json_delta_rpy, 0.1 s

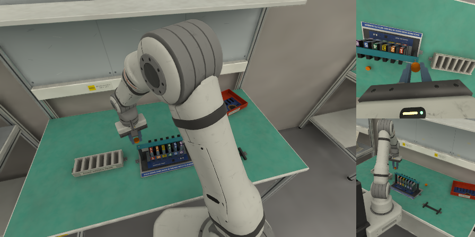R 438 306 185, 0 -1 -100, -44 90 -1, 23. Base. Camera 3 146 775, 68 -4 -73, -5 -100 0

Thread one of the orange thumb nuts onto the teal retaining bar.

{"arm": {"position": {"x": 1.0, "y": -0.6, "z": -12.1}, "rotation": {"roll": 0.5, "pitch": 0.0, "yaw": 0.5}, "grip": 0.00}}
